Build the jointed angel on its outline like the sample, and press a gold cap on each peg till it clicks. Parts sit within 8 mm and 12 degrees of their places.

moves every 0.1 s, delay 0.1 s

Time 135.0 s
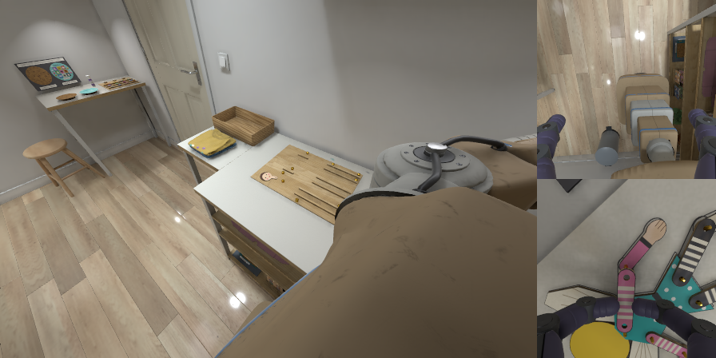C544 R653634330500600500402500480011t500485631i500513631e615535299 L407544263500600500565500576126t500575646i500426647e429476206 E450545

R500504499
R499504499500499500500
R499505498
R500504498
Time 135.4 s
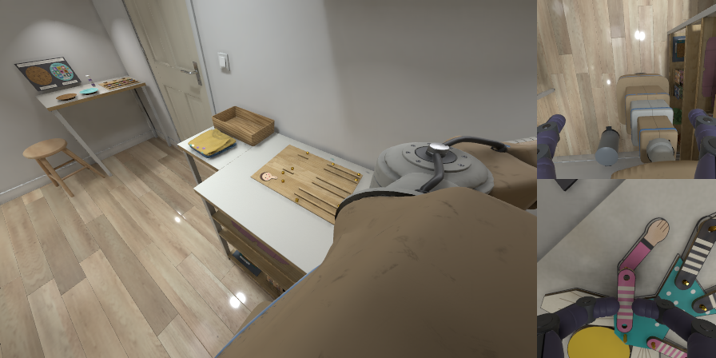C544 R653637329500600500402500480011t500485631i500513631e615537299 L407544263500600500565500576126t500575646i500426647e429476206 E450545

R500504499
R500504499
R500504498
R500504498
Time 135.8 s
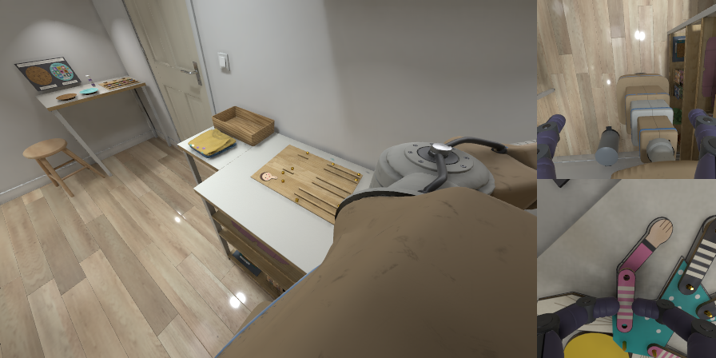C544 R653639329500600500402500480011t500485631i500513631e615539300 L407544263500600500565500576126t500575646i500426647e429476206 E450545

R499505499
R499503499
R500500499
hold
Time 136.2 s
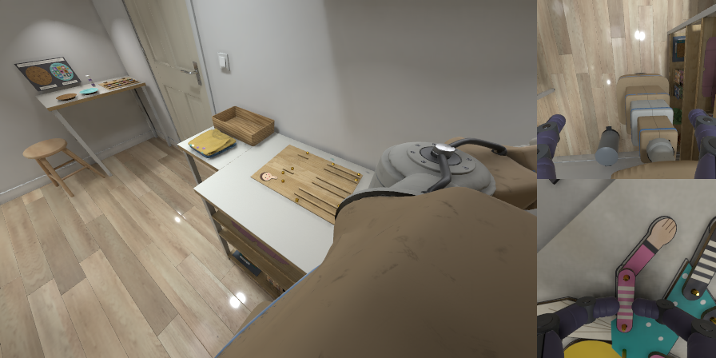C544 R653641329500600500402500480011t500485631i500513631e615540300 L407544263500600500565500576126t500575646i500426647e428476206 E450545

hold
Rt500507496i500489494
Rt500502499i500496498
Rt500499500i500501500
Rt500497500i500503500
Rt500494500i500506500
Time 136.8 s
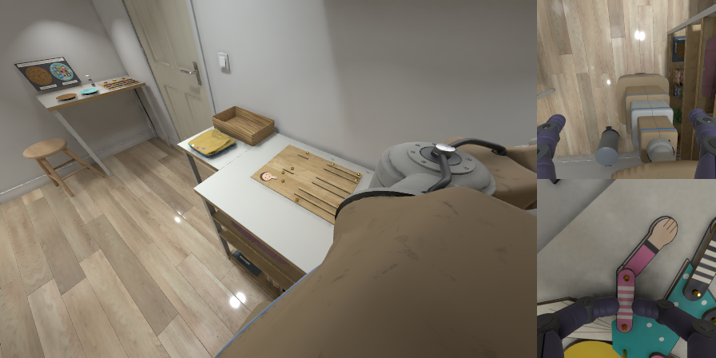C544 R653641329500600500402500480011t500485631i500513631e615540300 L407544263500600500565500576126t500575646i500426647e429476206 E450545

Ri500507500
hold
hold
hold
